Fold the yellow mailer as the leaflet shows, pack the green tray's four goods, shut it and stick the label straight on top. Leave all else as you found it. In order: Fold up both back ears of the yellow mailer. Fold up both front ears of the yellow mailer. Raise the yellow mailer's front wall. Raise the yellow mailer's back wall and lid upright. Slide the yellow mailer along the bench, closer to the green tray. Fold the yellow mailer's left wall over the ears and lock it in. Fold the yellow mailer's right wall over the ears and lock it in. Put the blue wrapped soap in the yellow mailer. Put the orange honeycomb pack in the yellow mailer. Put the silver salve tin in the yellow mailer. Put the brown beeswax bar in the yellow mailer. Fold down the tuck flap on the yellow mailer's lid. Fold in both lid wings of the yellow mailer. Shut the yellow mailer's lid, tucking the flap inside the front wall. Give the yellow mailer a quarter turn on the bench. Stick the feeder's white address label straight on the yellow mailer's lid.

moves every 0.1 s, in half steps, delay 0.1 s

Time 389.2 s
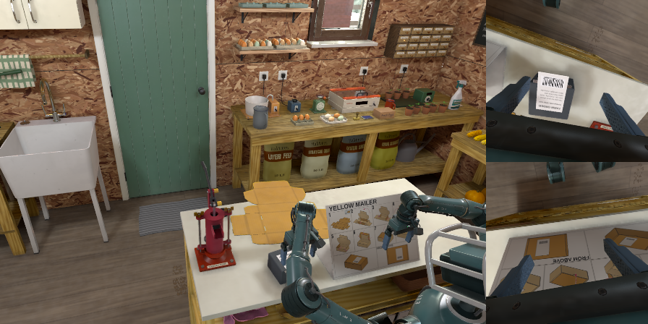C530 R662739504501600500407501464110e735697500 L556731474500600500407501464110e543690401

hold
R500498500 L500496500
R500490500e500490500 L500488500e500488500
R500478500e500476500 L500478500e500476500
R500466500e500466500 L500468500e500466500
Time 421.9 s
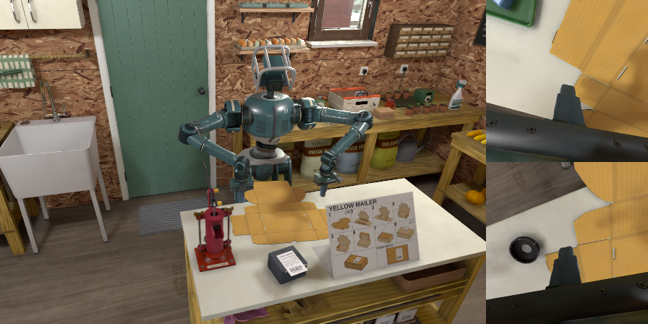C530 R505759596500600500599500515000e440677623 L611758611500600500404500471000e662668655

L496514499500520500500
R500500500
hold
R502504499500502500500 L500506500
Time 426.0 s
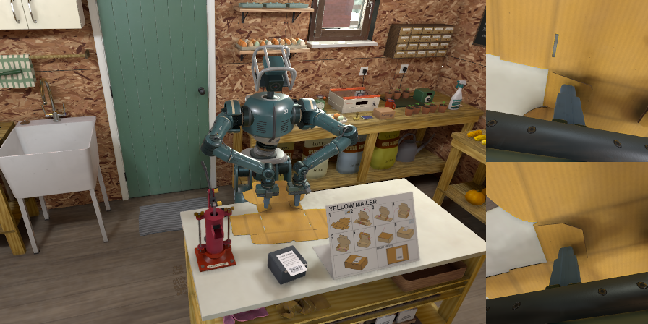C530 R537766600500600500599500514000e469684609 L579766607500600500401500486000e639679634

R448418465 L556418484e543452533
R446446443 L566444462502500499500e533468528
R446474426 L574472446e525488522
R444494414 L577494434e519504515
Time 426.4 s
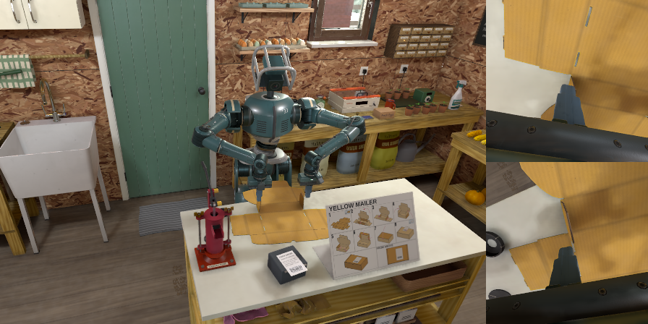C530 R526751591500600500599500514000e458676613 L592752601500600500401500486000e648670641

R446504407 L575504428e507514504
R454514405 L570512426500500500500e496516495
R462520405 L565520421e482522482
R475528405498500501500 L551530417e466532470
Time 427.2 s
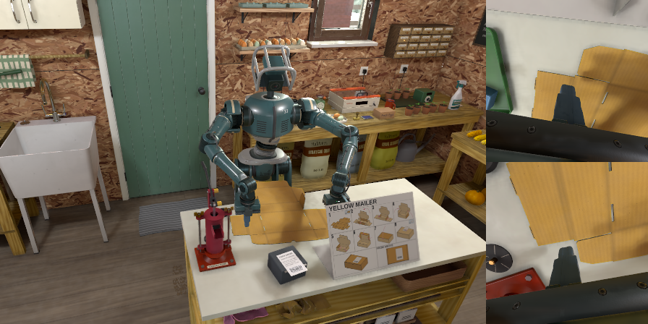C530 R512760552500600501599499513000e466683610 L616761567500600501401500486000e641681635

R503514474
hold
L500498500
hold
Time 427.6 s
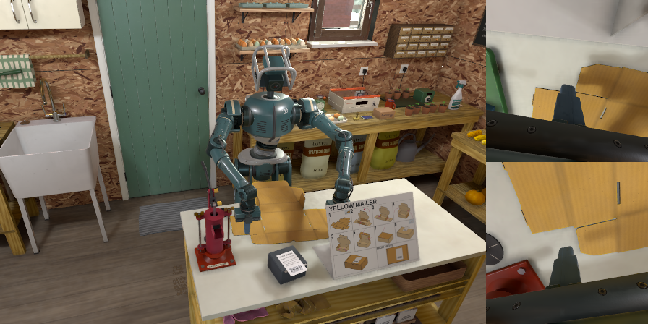C530 R512763546501600501599499514000e475687608 L617763562500600500401500486000e633686632

R500502500 L499502498
R502520501 L496522501
R504548505 L494552502
R505558505500498500500 L494560500
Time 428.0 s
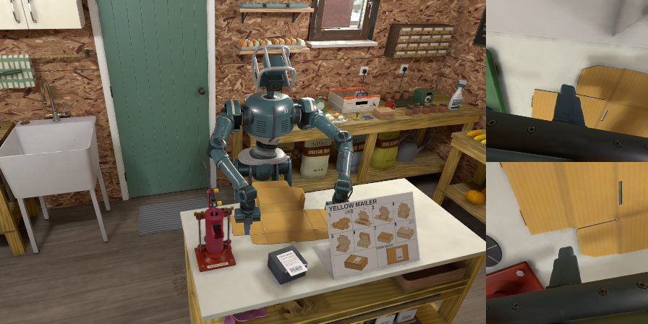C530 R512766547500600500599500514000e475688608 L617766562500600500401500486000e633687632

R505546503 L496546499e480522495
R511524503 L491524498
R516508504 L483508499
R520496505500500500500 L480496497
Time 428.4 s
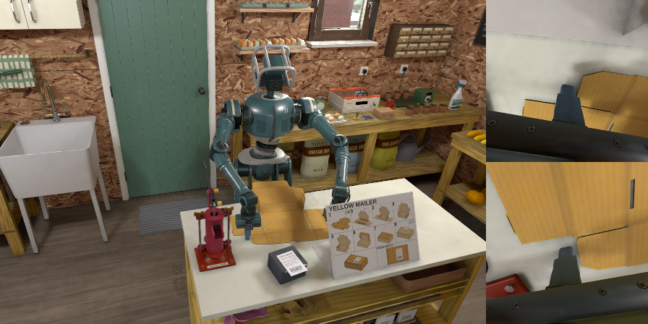C530 R513773547500600500599500514000e478693608 L616774562500600500401500486000e629692631

R522480504 L482480497
R517456501 L487456498500498500500
R526438505 L474438497
R514464504 L487462499
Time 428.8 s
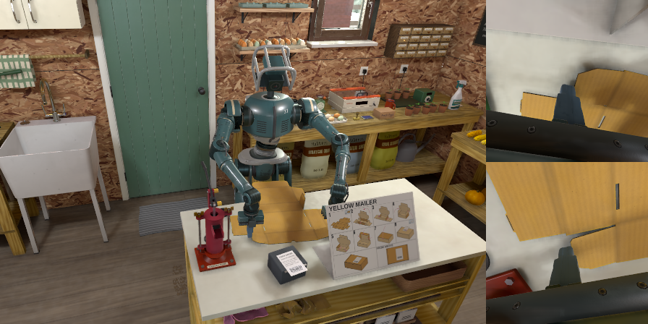C530 R516767547499600500599501514000e478690608 L613768561501600500401501485000e629690630

R485510498 L516508504
R474542495 L528542504
R484546496 L515546500
R502532501 L496532499
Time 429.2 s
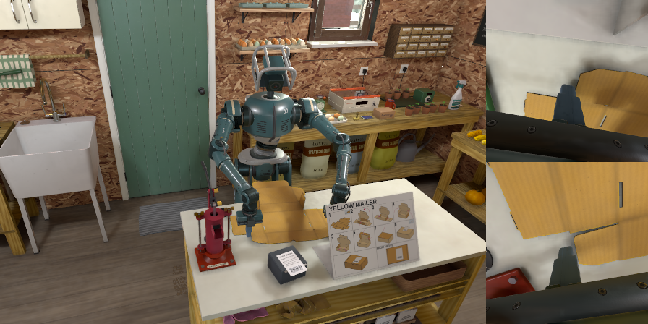C530 R514769547500600500599500514000e477690608 L615770562500600500401500485000e630689631

R511514503 L487514498
R520482503 L482482497e494482493
R524454504 L476452496
R539440505 L461440495498500501500
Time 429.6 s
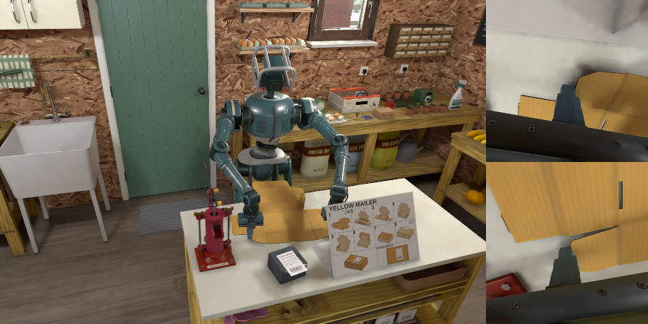C530 R516770548499600500599501514000e478692608 L613771561501600500401501485000e628691630

R553444510498500499500 L448446494496500501500
R570458511495498497500 L433460490496502501500
R581476514495498497500 L418476490496502499500
R583498514495500497500 L416498489494500500500
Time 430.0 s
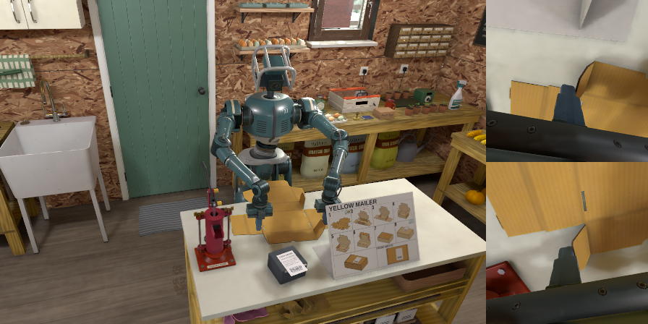C530 R527759549500600497599500514000e480686607 L602760560501600497401500486000e627684629

R579518513493500498500 L421518487492500500500e452504487
R568540512493500498500 L435540490492500500500e453518489
R548556507494500500500 L452554491493500498500
R528552504494500500500 L471552494494500500500
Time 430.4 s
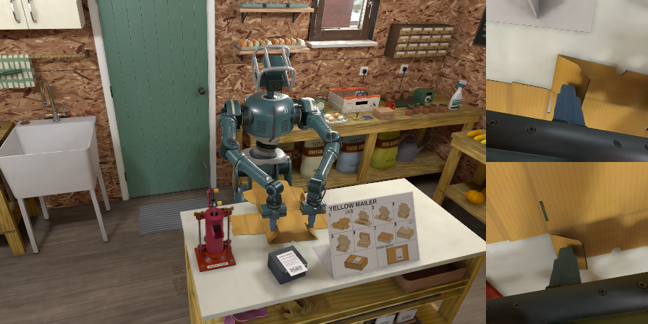C530 R542764551501600493599500514000e490688607 L586765558501600492401500486000e617685626

R515538502 L485540498496500499500
R506520500498500499500 L496520499
hold
L498508501
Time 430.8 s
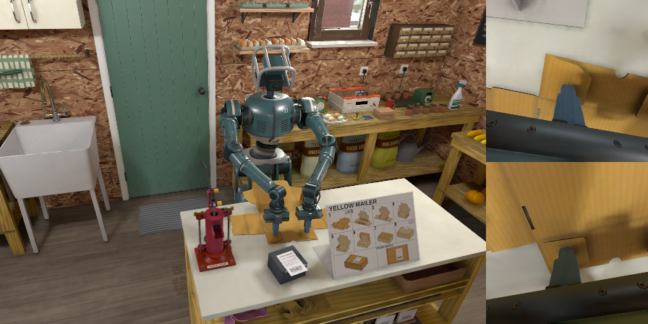C530 R545770552501599490599500514000e495692608 L584771557502599489401500486000e613690626

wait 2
L498506501501500502521
R491480498506502500500 L486484516507500502500
R476440496517506501516 L466454541518500503540
R464410492517524501500 L459448566518500503540
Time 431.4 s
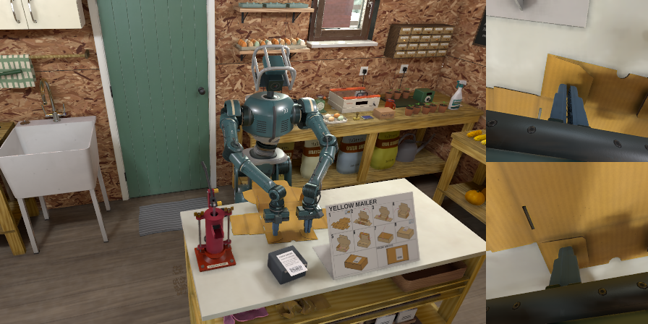C530 R545769552501600492599500514000e494692608 L583770558501600491401500486009e614690626

R463408494510548499536 L464466585511500501540e548454509
R476436495504568499500e476458496 L471490596504500501540e552460508
R485472492501578498540 L473504595502500499540e543468511
R491494492499580496500 L482524568502500499540
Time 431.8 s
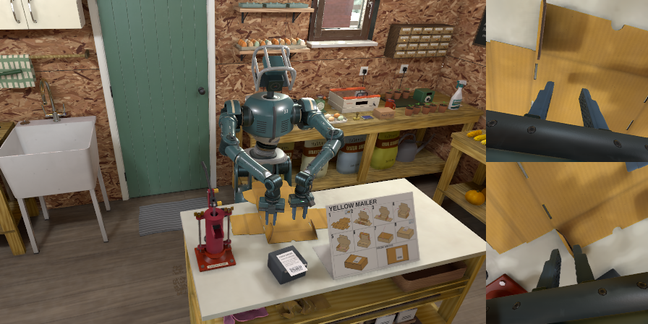C530 R538752551500600499598500482025e490682606 L575763575500600499401500486045e622681627

R493500491497580497540 L491548534502500499536
R495504491497582497534 L497558511
R496504493499582496540 L501548502
R494502493499580496536 L499536498
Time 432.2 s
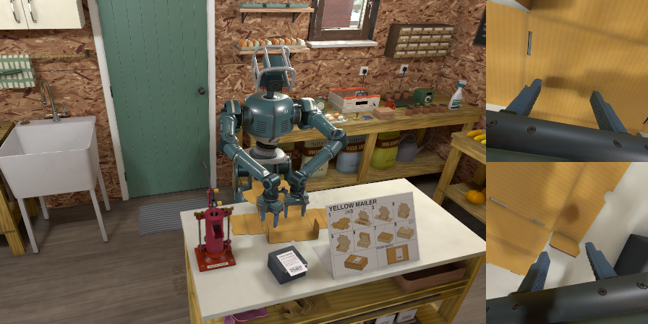C530 R536752549501600497571497430061e488681606 L572771585500600500401500486081e624683628

R496504493499580496534 L500538500
R497528488499566498500 L500542500
R497556490500542500500
R498554492500522500500
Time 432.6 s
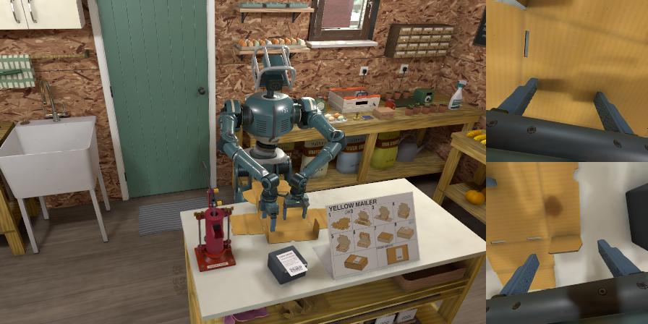C530 R535753548501600495523495403097e489682606 L572773585499600499401499486089e624685628

R498526494
hold
L500542500
R500504494
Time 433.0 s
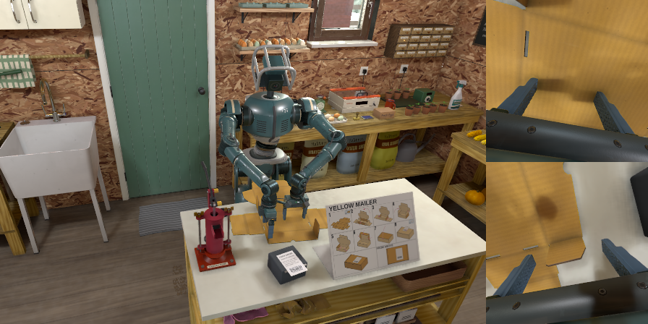C530 R535759548501600494514494401104e490685607 L572773585499600500401499486089e624685628

hold
R501516496502500499486
R498546501
R495556512502500499484
R493510527
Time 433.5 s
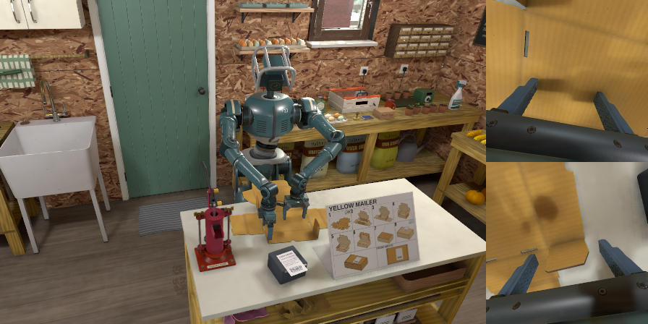C530 R535765549501600495514495401091e490687607 L572773585499600500401499486089e624685628

R492460536502500501500
R493444541509500502497
R493456548515500502495
R491470557523500502500
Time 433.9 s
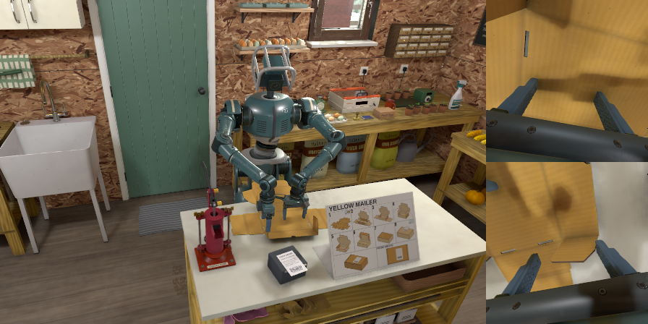C530 R533757557500600497514497401086e482682607 L572773585499600500401499486089e624685628

R491478557530498504493
R491486557537498506500
R493494554541500507488
R494502543539500505500
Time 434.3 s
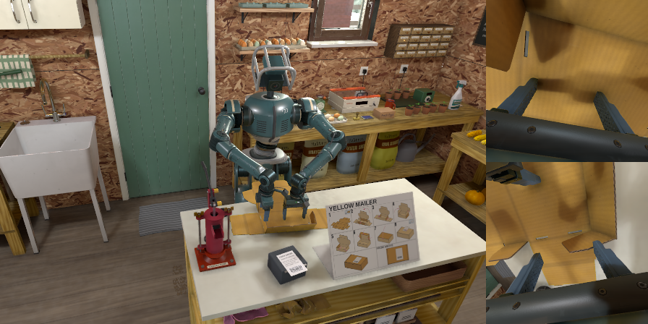C530 R532751569498598518514518403075e478679607 L572773585499600500401499486089e624685628

R494510531535500505484
R495516518528500504500
R498520509522500504500 L500530500497500497497
R499522502513500502500 L502492499486500496500
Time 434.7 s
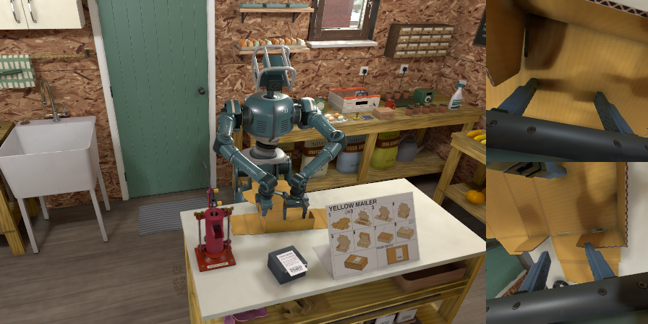C530 R531752576495592539513539409054e483683607 L572773585499600499401499486089e624685628

R499522498e509510502 L511456501473500493489e527442507
Re504504501 L527432507460500493500
L542436521452500491490
L553452531447500490500
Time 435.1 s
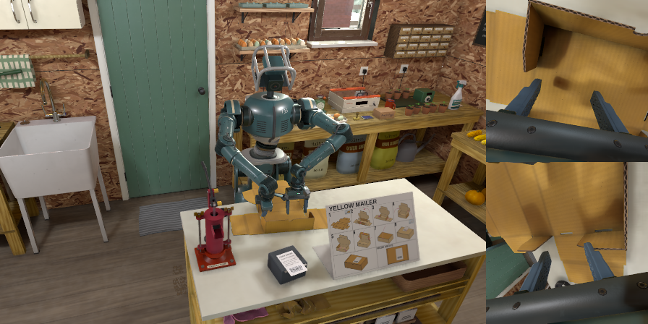C530 R531753576495590543513543411053e485684607 L576763587503597477401500486074e630675630

L556462536443500491490
L549476540445500491500e550508529
L537494541446500493490e546554524
Re502506501 L516526541450502493500e534608517
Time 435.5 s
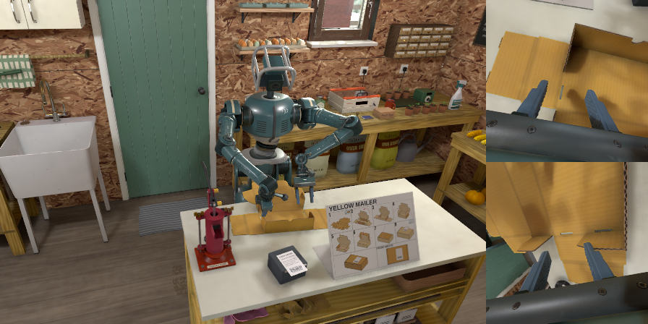C530 R531753576494590542513543410053e486684607 L587756595509580441401500486055e642668637

L502554543452502493490e515646516
L495570547454500492500e499662525
L492568544461500495460e492648536
L493540525478500496500e494590531
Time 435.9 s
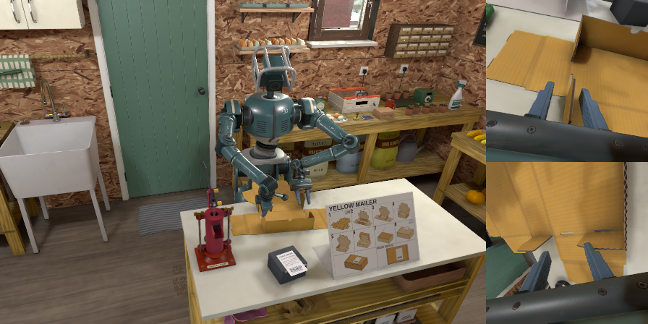C530 R531753576494590542513543411053e486684607 L588767606512556418401500486036e647696641

Le501538518
L497502497
Le503512510
hold
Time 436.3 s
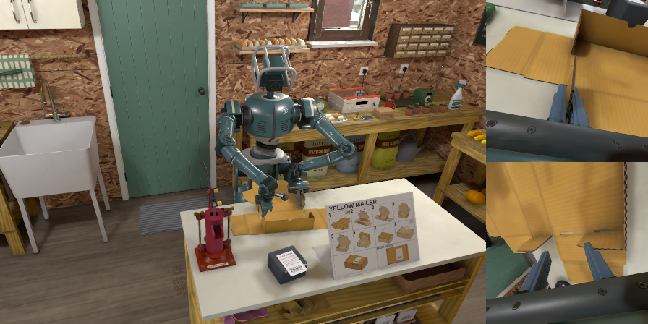C530 R531753576495590542513543411053e486684607 L586770608512550414401500486003e646708646

hold
L505500495521498502500
L506498492543498506500
L507496490554498507500
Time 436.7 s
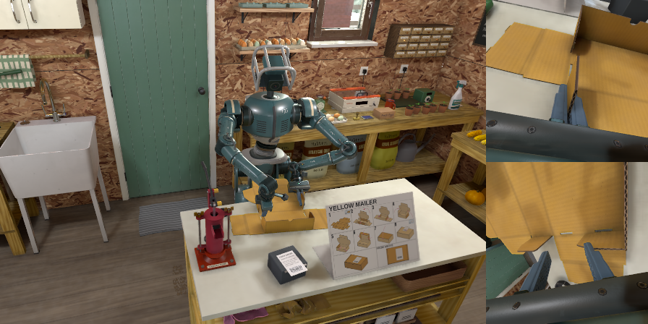C530 R531753576495590542513543410053e486684607 L586769607511558419401500486002e648707647

L505498490556498507500
L506500492556496507500
L504500493556496507500
L504502493556496507500
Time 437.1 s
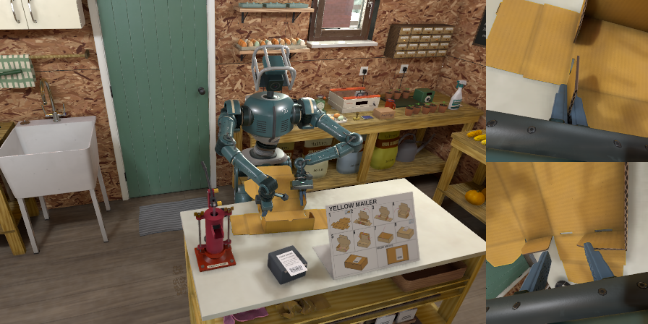C530 R531753576495590542513543410053e486684607 L587768605507585447401500487002e652696646

L504502493556496507500
L504504491556496507500e484472480
L504504491556498507500
L504506491556498507500
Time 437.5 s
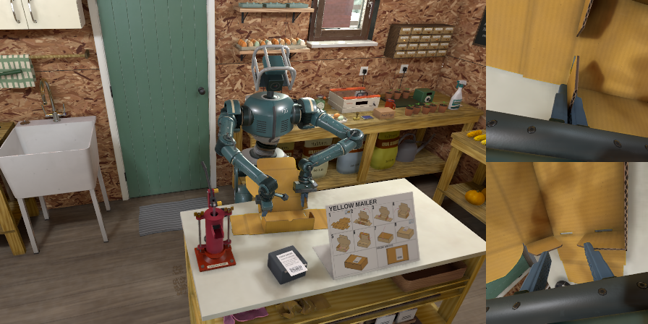C530 R531753576495590542513543410053e486684607 L587767603501599483401499486002e651689643

L504506491556498507500
L504508491554500505500
L502508491554500505500
L502508491554500505500
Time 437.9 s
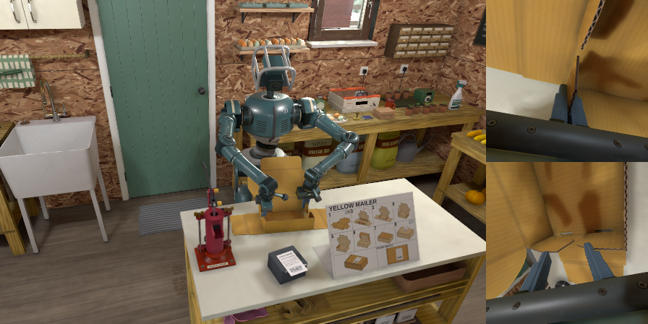C530 R531753576495590542513543411053e486684607 L587768601496597522401499486002e643690638

R499518496496500501509 L502508491550500507500
R499522496477500498500 L501506496532500503500
R499528496457500494500
R499534496447500490500
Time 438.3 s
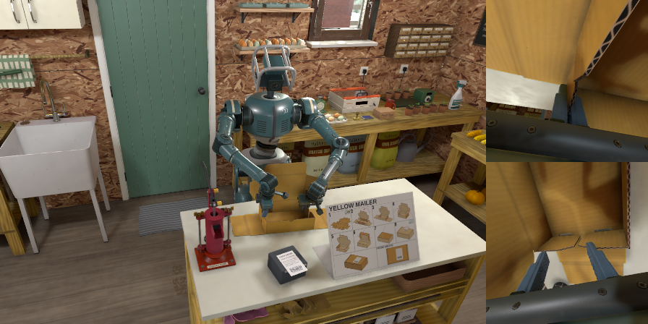C530 R531753576495595532513532406059e482682607 L588769599492587549401499485002e630696632

R504538493445500491500 L502502499502500499524
R505532495463500494500
R503524497
hold
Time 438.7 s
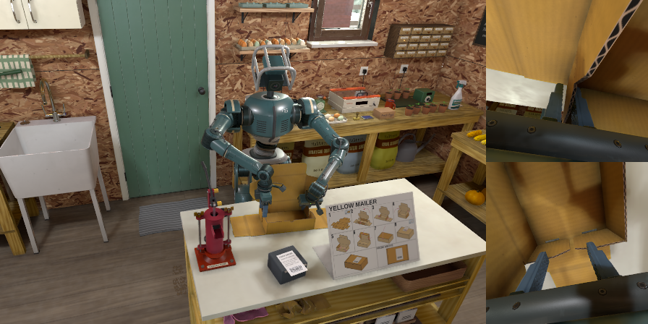C530 R532756575500600500515500401060e470677609 L588769600492587549401500485018e630697632

hold
hold
L501502496
L504504472487502498500
L509506445471502494496e501480496
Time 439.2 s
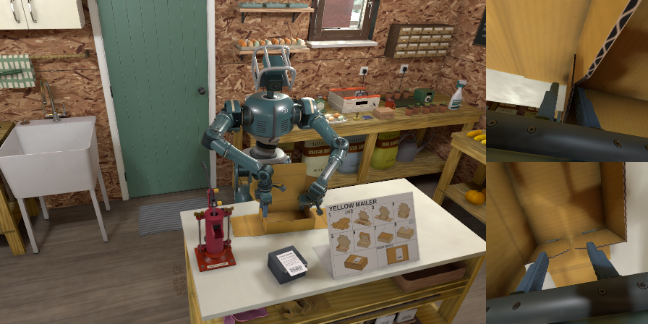C530 R532756575500600500515500401060e470677609 L588769600492587549401500485026e630697632

L510508433460500493500e507476496
L509512437459500493488
L506516457470500496500
L503522480487500499486
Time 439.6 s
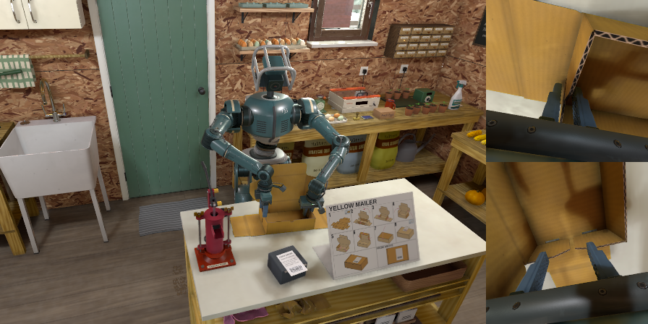C530 R532756575500600500515501401060e470677609 L589770588497597526401500486014e631693632

L501518496
hold
hold
hold
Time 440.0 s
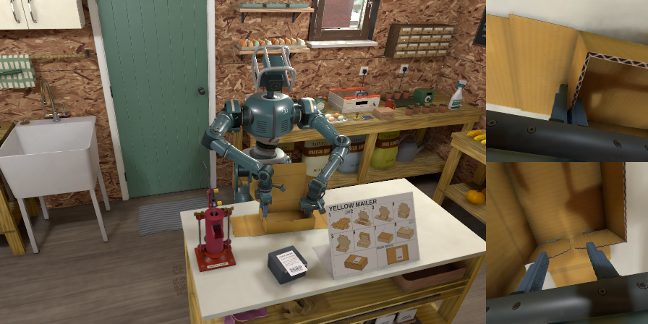C530 R532756576500600501515501401060e470677609 L590772585496598520401499485003e632694632

L499506498501500498500
hold
L499512498
L499520498
L501522498
hold
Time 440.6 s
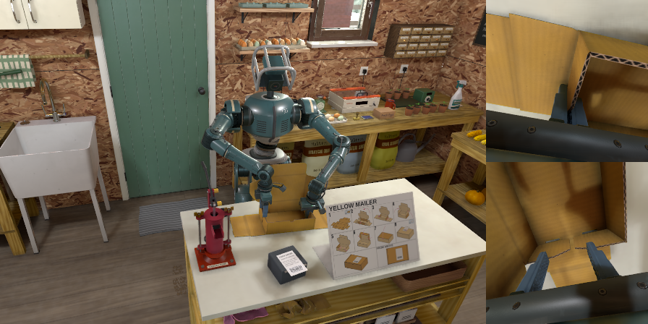C530 R532756576500600501515501401060e470677609 L590772585496598520401499485003e631694632

L502522499
hold
R501524502499502498497
R502510499499500498500
R502492499500496500482
R496478516
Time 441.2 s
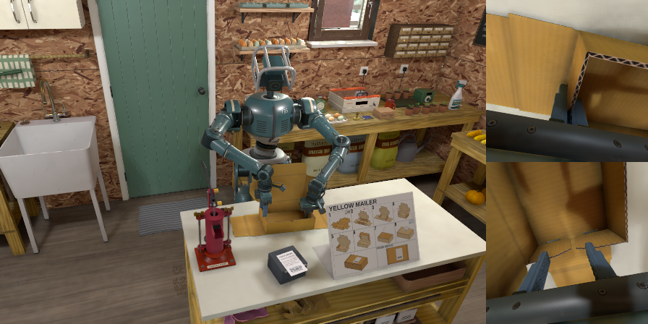C530 R532756576500600501515501401056e470677609 L589772585496598520401499485003e631694632

R488474532498498499488
R482484526499500498500 L502514499
R480494504501502498496 L502506501
R480500489503502495500 L502502522502494499500
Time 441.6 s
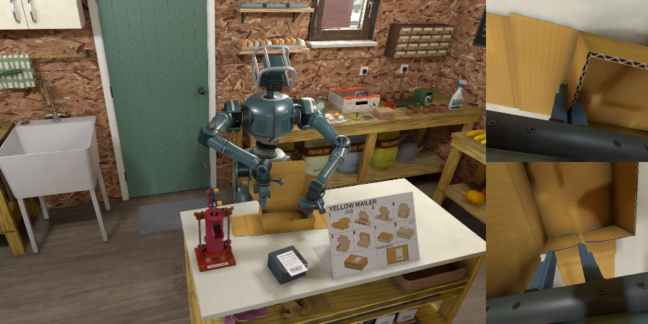C530 R530751581500600500517500401035e465674610 L589772585496598520401499485003e632694632

R480500487503502495494 L501502548502486499500
R478500488503508495500 L498504565502482499500e543490521
R480500487503516497494 L498504565502482499500
R479502485503528497500 L498504565502482499500
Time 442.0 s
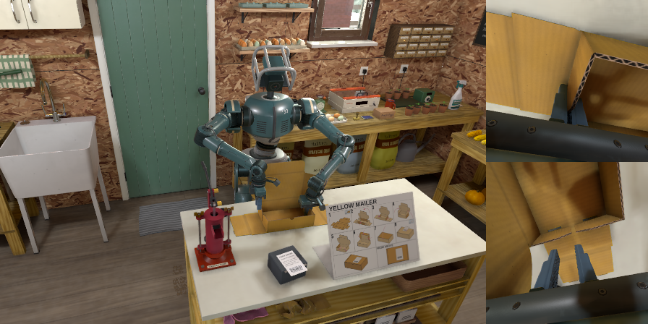C530 R525751579504600502514502401025e460674612 L589772593495598519403499477003e638693635

R482502487503538497492 L501504562502482499500
R482502487505552496500 L514504556502486499500
R483504484508566498495 L528504548502492499500
R482506482510574497500e489500505 L545504539
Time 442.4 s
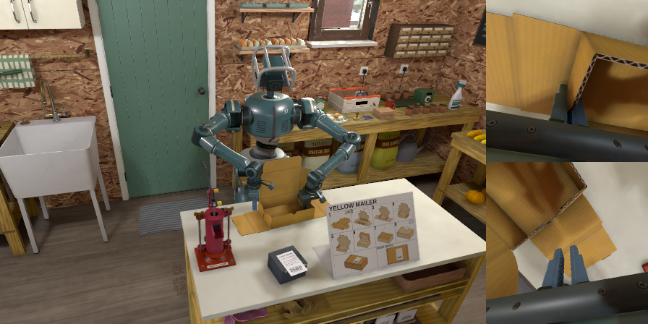C530 R521751576507600504486505401011e457675613 L590772606492598519406499465003e647692641

R482508482510578497495e489500505 L557504532
R479520483512578497500e487508506 L564504527
R477538486513574494500e485520506 L563504525
R473560485514570492500e487530506 L543504519502502499500
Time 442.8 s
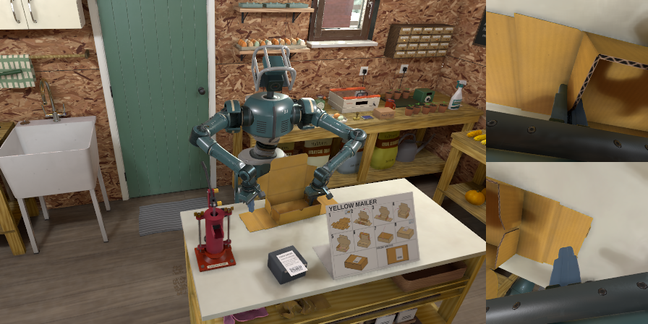C530 R517753573512599506435512425000e455676614 L601772613492598518407499463003e657690649

R468574484516566489500e486542508 L521504508
R476556488510544493500
R491524496
R500502500500502500500
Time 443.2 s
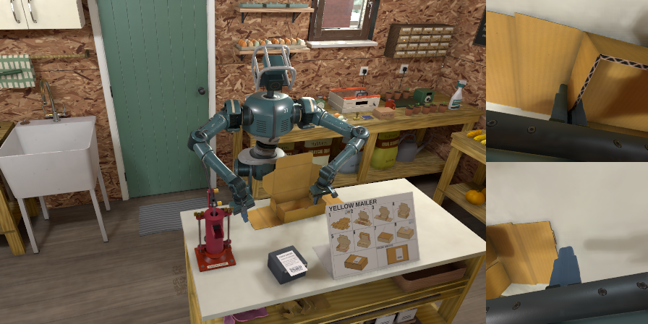C530 R511766570521597509410523462000e452683615 L606772615492598519407499464003e660689653

R500500500
hold
hold
L502508499499500504500
